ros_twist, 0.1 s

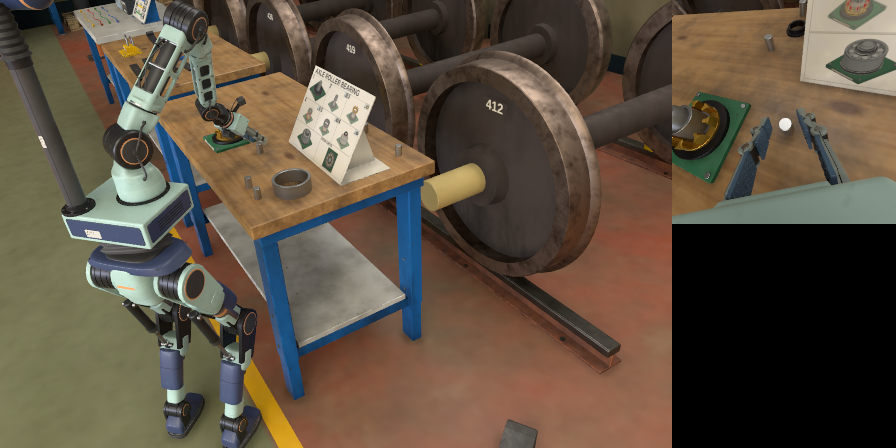R 590 -66 911, 69 -15 -71, -21 -98 0, 46. Base. Camera -1047 -1024 1730, 77 32 -55, 33 -94 -9

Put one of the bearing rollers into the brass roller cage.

twist: {linear: {x: 0.012, y: -0.006, z: -0.023}, angular: {x: 0.00, y: 0.00, z: 0.00}}
gripper: {position: 0.046}
cmd_vel: {linear: {x: 0.000, y: 0.000}, angular: {z: 0.00}}
